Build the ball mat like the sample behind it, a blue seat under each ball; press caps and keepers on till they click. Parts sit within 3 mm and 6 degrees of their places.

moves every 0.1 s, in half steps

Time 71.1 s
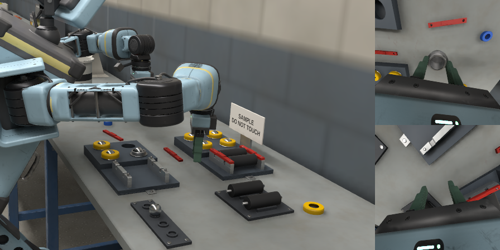C517 R517623578499600500494500600052e489567505 L463615682500600501470499595044e405569732

R597500420500468498500e490510473 L492500377e576488461
R595500420500468500500e492508481 L492500377e580486454
R595500420500468500500e499504494 L492504377e582490442
R594502423500468500500 L490510379498500500500e581490438
R589508428500472498500 L491524393
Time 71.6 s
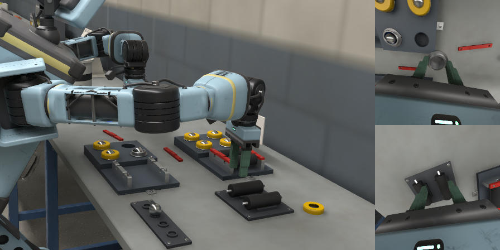C517 R544623556499600500465499594052e488570502 L461616648500600501470499595044e428566717

R577514439500480498500 L492534414
R552516458500488498500 L495536448
R526518480 L498532480
R509510496 L500516498
R502502502 L500504500
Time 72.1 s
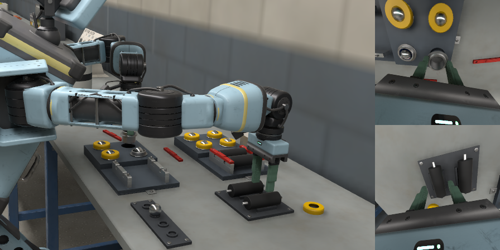C517 R556627546500600500455500590052e490573505 L460625636500600500470500595044e436570709

hold
hold
hold
hold
R505514503 L500510502
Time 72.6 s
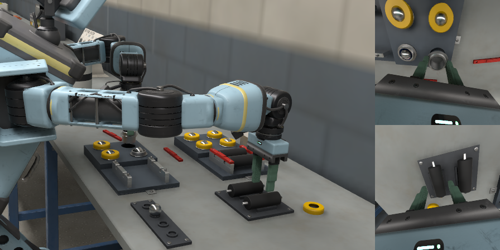C517 R556627546500600500456500590052e490573505 L460625635500600500470500595044e436570709

R509528506 L500522502
R507538505 L500528502
R503542503 L500528502
R500536500e500506502 L500526502
R500526500e500504500 L505532503
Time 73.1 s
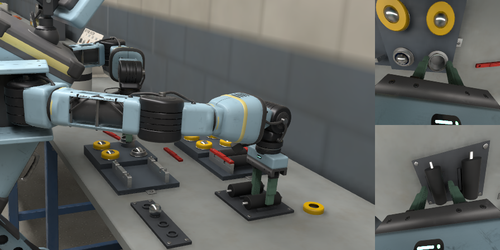C517 R557636546500600500456500590052e491576507 L459631635500600500470500595044e436573710

R504516501 L509530504
R502512500500500502460 L505520503500500500512
R500502500500500500460
R498500500500500500460 L498502500
R500500500500500500465
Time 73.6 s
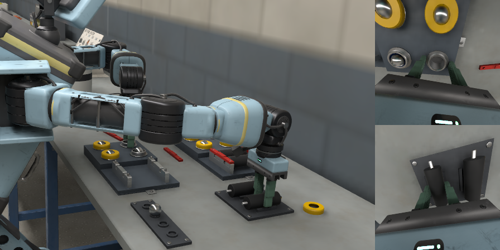C517 R557638547500600500455500590035e491577507 L460635636500600500470500595056e437576710

R500498500 L500496500
R500480500 L500480500
R497458503 L499462506
R482432510 L488452537
R461420521 L474452571500500500494e440470556
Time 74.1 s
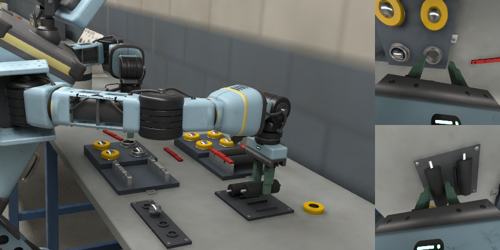C517 R555628548500600500456500590035e490574506 L458626641500600500470500595056e434572713

R430434537 L463466596e415478571
R406464549 L460484609
R395486553 L459496613
R393496554e486492472 L459500613
R391498554e492490483 L459500613502500500500
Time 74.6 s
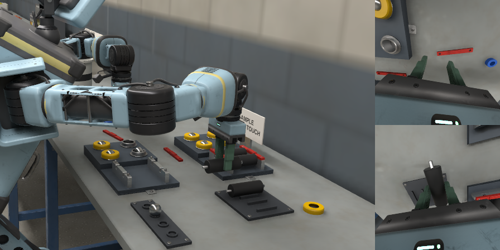C517 R528621561501600500456500590035e486569497 L448623671500600499470501595050e405572732

R391498554e497494495 L459500613
R391498556e501494504 L459500613
R393500556e505490513 L461502613
R393500556 L459506613
R394500558500500500500 L458510611502500502500
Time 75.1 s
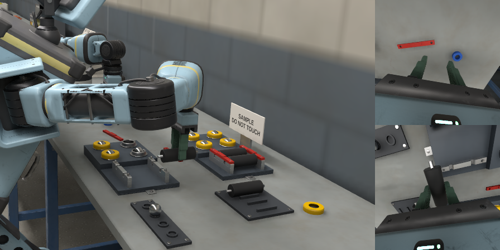C517 R498620576500600500456500590035e486566498 L436624702500600499470501595050e371576738

R392502558 L464520600
R395508555 L470532580
R404516549e520494557 L482534549
R419522542e518496555 L494528522
R448526525e512502538 L499516506
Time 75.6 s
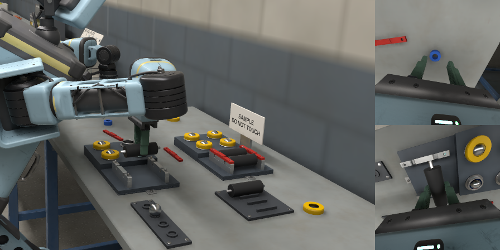C517 R473624589500600500455500590035e491564512 L431631717500600500470500595050e356578737

R476526511
R493516504
hold
hold
hold
hold
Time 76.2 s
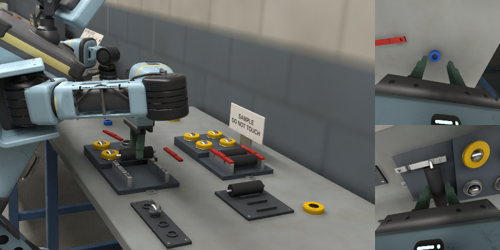C517 R471627589500600500456500590035e492566515 L431631717500600500470500595050e356578737

R502510500 L505512495
R504520499 L508524490
R504526499 L507530492
R500526500 L503532495
R500522500 L502528498
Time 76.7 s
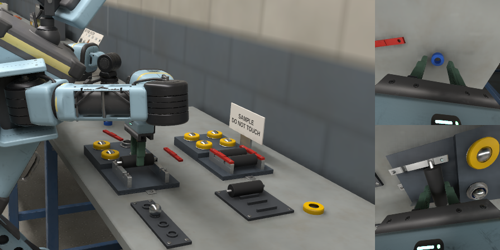C517 R472633589500600500456500590035e493569515 L432638715500600500470500595050e358579737

R498520500 L500518500
R500514500 L500512500
R500510500500500500511 L500508500500500500460
L500504500500500500460
L500500500500500500460
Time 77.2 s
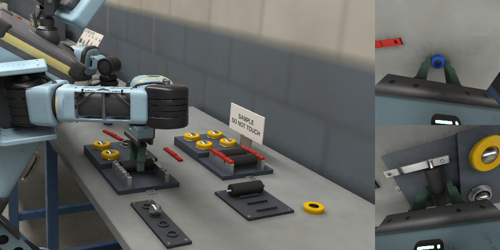C517 R472636589500600500456500590046e493571515 L433641715500600500470500595033e358579737

L500500500500500500465
R500498500 L500496500
R500484500 L500480500
R501466496 L501458496
R505448476 L509434474
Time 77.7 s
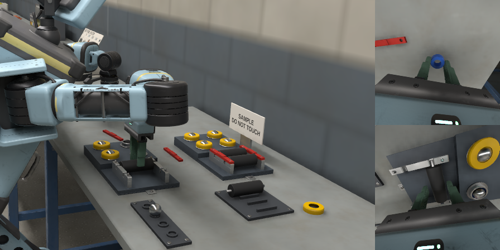C517 R472631588500600500455500590046e493569514 L433634714500600500470500595032e358579737

R514440450500502500496 L519418447
R522458422500506500500e462480408 L530430420500500500500e567480508
R526480400500508500500 L538456400
R526494394500508500500 L540478389
R528500392498506502500e466512438 L541492385e615478492
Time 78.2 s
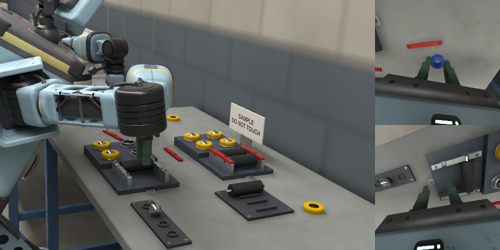C517 R479623564500600500461500592042e481567489 L441621690500600501470499595032e378575738

R528500392498506500500 L541498385e619476483
R528500390502508500500 L539500385e622478470
R528502390502508500500 L538500383498500500500
R529502396500508500500 L541500385
R525510407498506500500 L539504385
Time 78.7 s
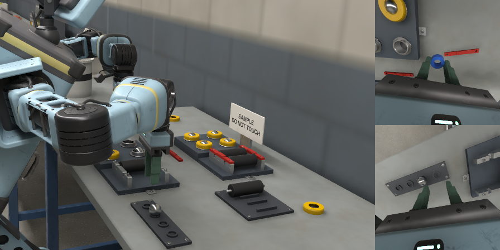C517 R487624535500600501467499594042e458574465 L452621658499600501470499595032e413569728

R520512422498504500500 L539506387e607490428
R512516450 L535512398e591496427
R505518474 L529520414e572500433
R504512491 L519524445e544512458
L511524475e520512479
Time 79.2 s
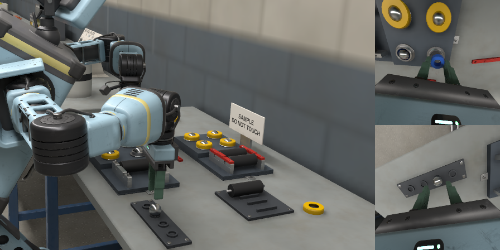C517 R489627525500600500468500595042e448577460 L460626636500600501470499595032e436569710

L503516493
hold
hold
hold
hold
R500520500 L502508500
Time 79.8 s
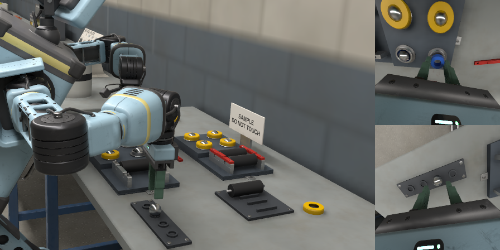C517 R489628525500600500468500595042e448577460 L460627636500600500470500595032e436570709

R502538500 L504518501
R502544498500502500500 L504520501
R500538498 L500516500
R498528500 L498510500
R500516500500500500460 L500508500500500500512
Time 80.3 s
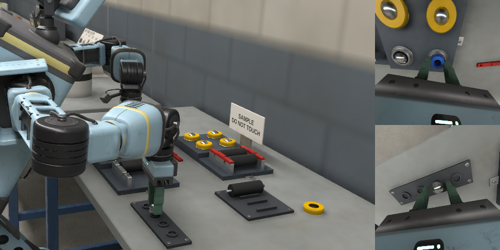C517 R489638525500600500469500595042e448578460 L460631636500600500470500595032e437573709

R500506500500500500460
R500502500500500498463
L500500500
R500498500 L500498500
R500480502 L500482502
